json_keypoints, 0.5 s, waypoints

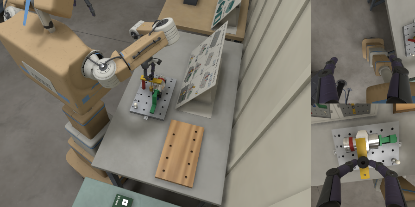R 341 -246 156, 3 -18 -98, -98 -18 0, 24, tips 0 -21 146, 0 20 146. L 347 219 396, 0 0 -100, 0 -100 0, 126, tips 0 75 146, 0 -74 147. Base. Camera -347 -782 1207, 44 32 -84, 59 -81 0
{"right": {"points": [337.0, -223.8, 274.3, 362.6, -241.7, 156.3, 318.9, -249.8, 156.4], "thumb": [0.0, -20.7, 145.9], "index": [0.0, 20.2, 146.2]}, "left": {"points": [347.2, 218.8, 516.2, 346.9, 145.7, 396.2, 346.9, 291.8, 396.2], "thumb": [0.0, 74.6, 146.0], "index": [0.0, -74.0, 146.6]}, "base": [0.0, 0.0, 0.000]}

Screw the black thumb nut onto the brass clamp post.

{"right": {"points": [349.9, -225.7, 273.7, 355.8, -251.3, 155.7, 328.2, -241.4, 155.8], "thumb": [0.0, -5.5, 139.5], "index": [0.0, -1.0, 137.1]}, "left": {"points": [347.1, 219.3, 516.2, 346.9, 146.1, 396.3, 346.9, 292.2, 396.1]}, "base": [0.4, -0.3, 0.001]}
